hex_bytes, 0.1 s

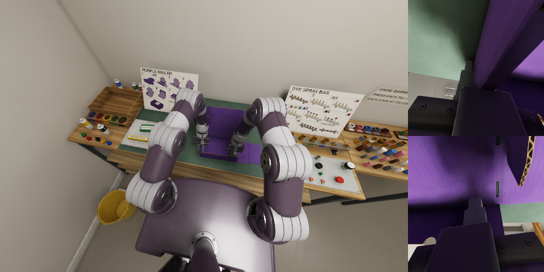R 167 797 354, -13 97 -21, 99 10 -13, 0. L -20 806 391, -6 91 -40, 99 0 -15, 13. Base. Camera 1681, 0 85 53, 100 0 0

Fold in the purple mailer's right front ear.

8138127EF7F08217FBFFF800800800800800800F46800800800
